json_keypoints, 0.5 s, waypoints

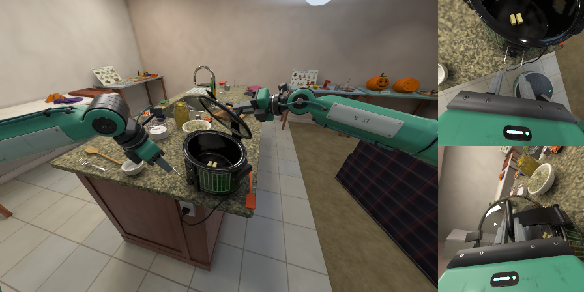R 671 43 301, 35 89 -29, 43 -43 -79, 14. L 461 250 178, 32 -25 -92, -56 -83 3, 37. Base. Camera 142 18 490, 82 14 -56, 18 -98 0
{"right": {"points": [628.5, -64.2, 335.0, 663.2, 50.0, 314.1, 678.0, 35.6, 287.2]}, "left": {"points": [422.5, 279.9, 287.9, 444.7, 226.9, 178.9, 476.6, 273.9, 177.3]}, "base": [0.0, 0.0, 0.000]}

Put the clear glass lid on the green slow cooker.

{"right": {"points": [584.5, -23.2, 326.1, 630.2, 79.9, 283.8, 643.0, 67.8, 273.2]}, "left": {"points": [421.6, 278.3, 215.7, 448.3, 221.5, 109.6, 483.0, 266.5, 109.4]}, "base": [-0.1, -0.1, 0.000]}
